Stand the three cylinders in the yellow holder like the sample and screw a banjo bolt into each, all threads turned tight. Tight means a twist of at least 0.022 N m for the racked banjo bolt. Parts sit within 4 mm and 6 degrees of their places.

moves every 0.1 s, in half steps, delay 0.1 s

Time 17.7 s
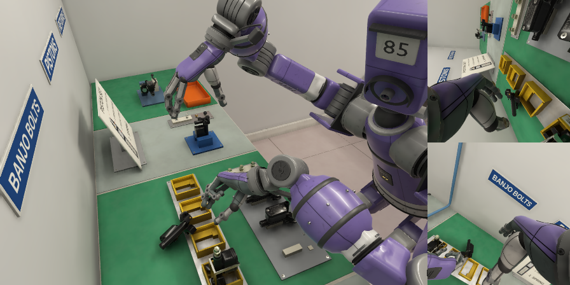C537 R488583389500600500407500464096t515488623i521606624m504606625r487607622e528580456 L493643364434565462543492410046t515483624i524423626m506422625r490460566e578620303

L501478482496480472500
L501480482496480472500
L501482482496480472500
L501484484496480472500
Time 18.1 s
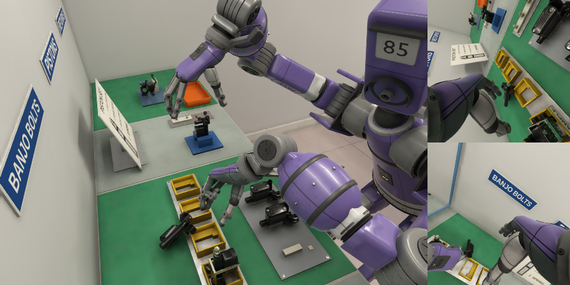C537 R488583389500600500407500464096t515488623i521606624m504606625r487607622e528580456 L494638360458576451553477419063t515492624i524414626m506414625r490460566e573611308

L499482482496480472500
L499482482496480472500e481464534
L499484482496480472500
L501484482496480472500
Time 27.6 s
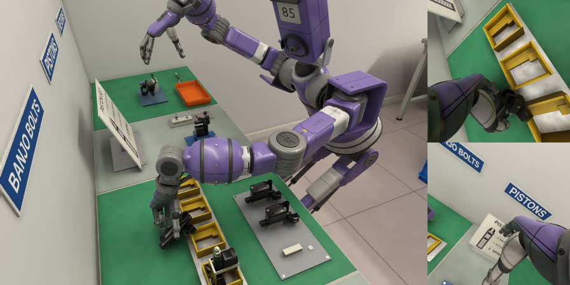C537 R456583473500600500406500465096t515488623i521606624m504606625r487607622e497580539 L463670369513576437555442440048t515485624i524424625m506422625r490460560e540619391

Lr500499498
L500498502
hold
Lr500499498
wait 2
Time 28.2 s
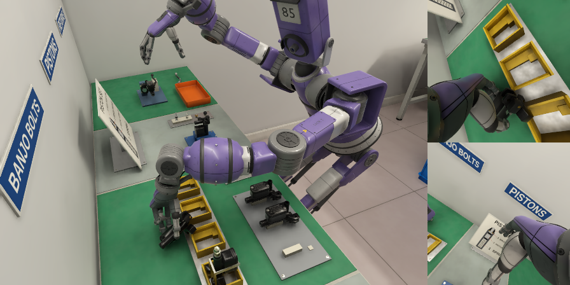C537 R456583473500600500406500465096t515488623i521606624m504606625r487607622e497580539 L463670369513576437555442440048t515485624i524424625m506422625r490458556e540619391

L500478500
L500456502
L504440506502502500500e504468498
L509434513504506502500e509464489
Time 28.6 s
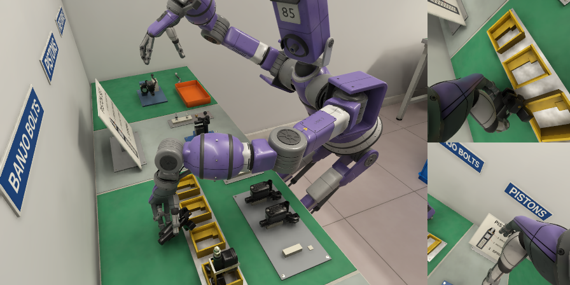C537 R456583473500600500406500465096t515488623i521606624m504606625r487607622e497580539 L463664369512577437555442440048t515485624i524424625m506422625r490458556e540617391

L520432526510512501500e522470478
L527440540516516503500e534476469
L534452547520520502500e535488467
L536470549522524502500e539500467
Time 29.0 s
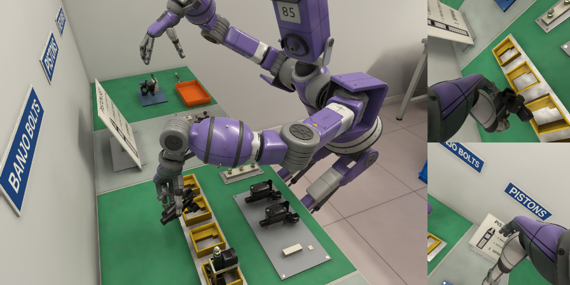C537 R456584473500600500406500465096t515488623i521606624m504606625r487607622e497580540 L467652374506581441551447432048t515485624i524424625m506422625r490458556e545611386

L536484549524526502500e534510471
L536492547524526502500e534516473
L534496547524526504500
L534502547526524502500
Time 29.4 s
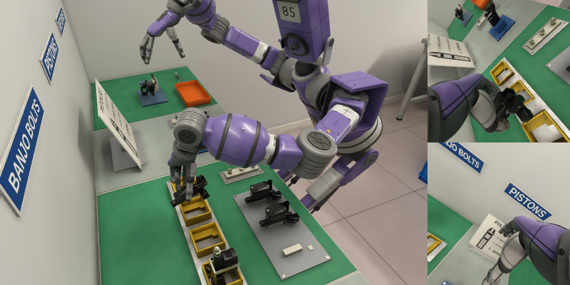C537 R456584473500600500406500465096t515488623i521606624m504606625r487607622e497580540 L475648387493590457536462415048t515485624i524424625m506422625r490458556e552612380

L532500546524524502500
L534502545524526502500
L534502545524526504500
L532500546524526504500
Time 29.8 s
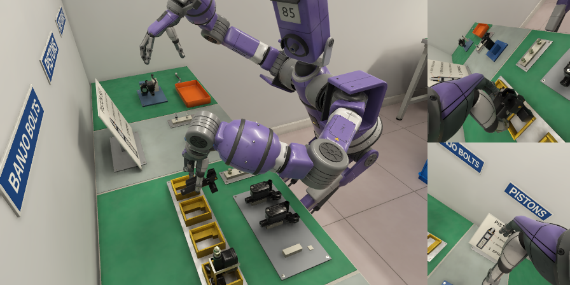C537 R456583473500600500406500465096t515488623i521606624m504606625r487607622e497580539 L482648397485596476520479404048t515485624i524424625m506422625r490458556e558617376

L532500544524524502500
L532502546524524502500
L532504546524526502500e517516493
L532506544524526502500
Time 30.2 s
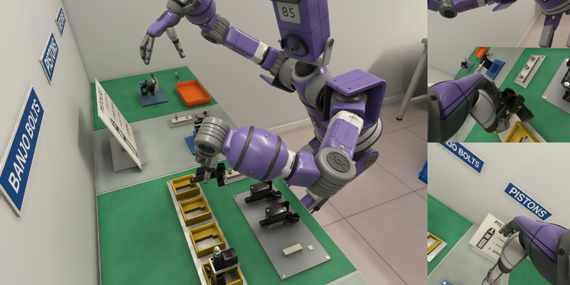C537 R456583473500600500406500465096t515488623i521606624m504606625r487607622e497580539 L488649406480598494504494400048t515485624i524424625m506422625r490458556e563622373

L532512544524526504500
L530526542522524504500
L525550536518520502500
L516566527514514501500
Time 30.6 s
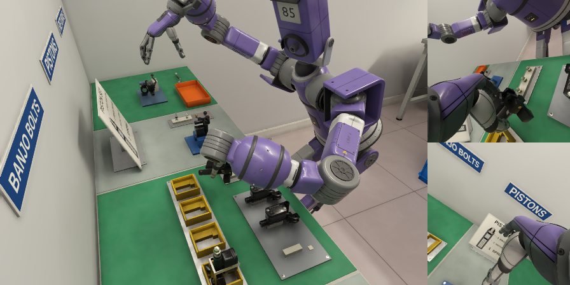C537 R456583473500600500406500465096t515488623i521606624m504606625r487607622e497580539 L495653417478596516483513402048t515486624i524424625m506422625r490458556e566627372

L509564513508508499500
L502548504
L500526500
L500508500
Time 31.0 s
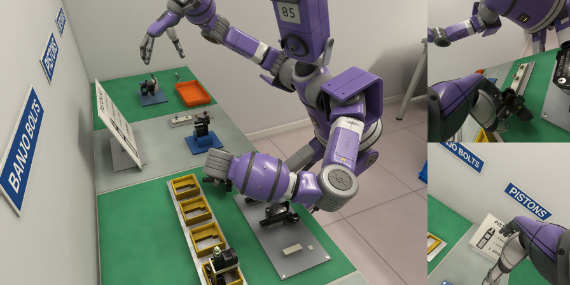C537 R456583473500600500406500465096t515488623i521606624m504606625r487607622e497580539 L496666420479595522478518404048t515486624i524424625m506422625r490458556e568635373

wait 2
L500500500
L500504502500500498500
L500508502500500496500
L500510502500502496500
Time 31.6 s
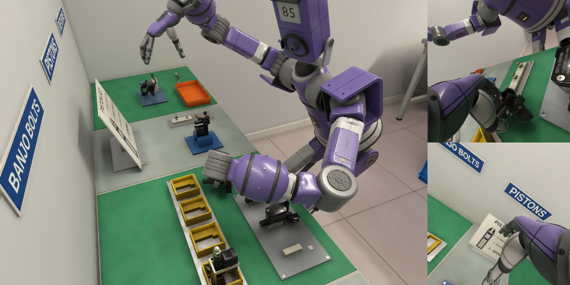C537 R456583473500600500406500465096t515488623i521606624m504606625r487607622e497580539 L496667420480595522479518404048t515486624i524424625m506422625r490458556e568635373

L500510502500502496500e498494500
L500510502500500496500e496496500
L500508500
L502508500m500514497r499499500
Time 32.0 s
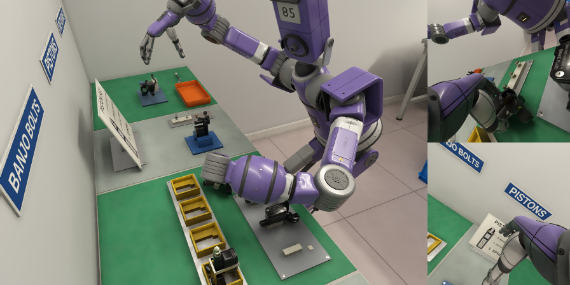C537 R456584473500600500406500465096t515488623i521606624m504606625r487607622e497580539 L497669421483596522478518404048t515486624i524424625m506422625r490458556e567635374

L500506500
L500506500
L500506500
L500506500
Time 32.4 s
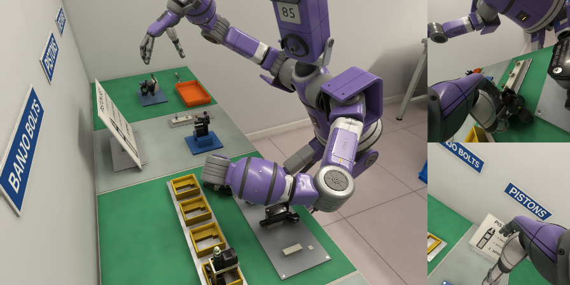C537 R456583473500600500406500465096t515488623i521606624m504606625r487607622e497580539 L497671421483596522478518404048t515486624i524424625m507422625r489457556e567636374

L500506500
L500508500
hold
L500498500
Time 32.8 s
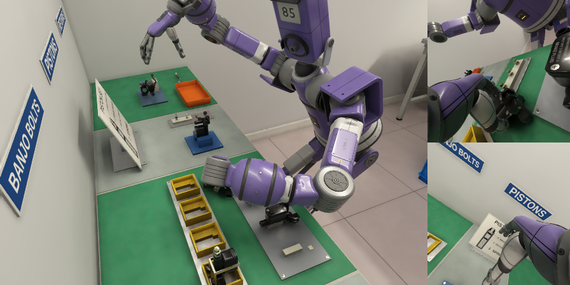C537 R456583473500600500406500465096t515488623i521606624m504606625r487607622e497580539 L497672421483596522479518404048t515486624i524424625m507422625r489457556e567637374

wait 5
L500500500t502479497i498510499m500510498
Lt501493499i499504499m500504499
Lt500501500i500499500m500499500
Lt500501500i501499500
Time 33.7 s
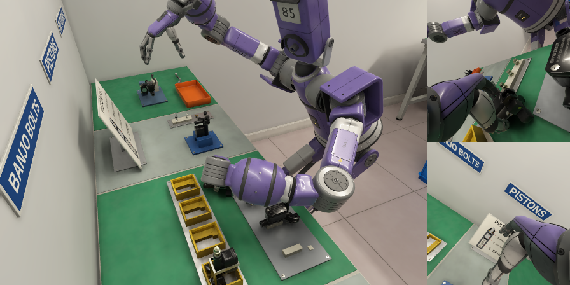C537 R456583473500600500406500465096t515488623i521606624m504606625r487607622e497580539 L496672421483596522478518404049t515487624i524424625m507422625r489457556e567637374

Lt500501500i501498500m500498500
Lt500501500i500497500m500497500
Lt500504500i500494500m500494500r500501502
Lt500505500i500492500m500494500r500501505
Lt500503500i500494500
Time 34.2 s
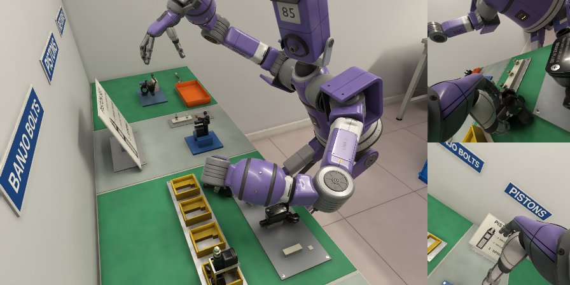C537 R456583473500600500406500465096t515488623i521606624m504606625r487607622e497580539 L497672421483596522479518404056t515490624i524420625m507418625r489457556e567637374

Lr501501505
Lr501501505
Lt500499500
Lr500501503
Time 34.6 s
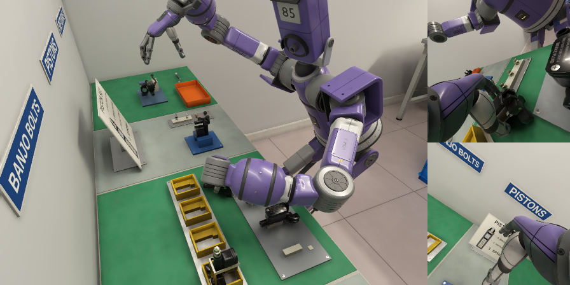C537 R456583473500600500406500465096t515488623i521606624m504606625r487607622e497580539 L497672421483596522478518404064t515493624i524414625m507414625r490459563e567637374

L502498500r500501502
L502494500
L502486498
L503476494
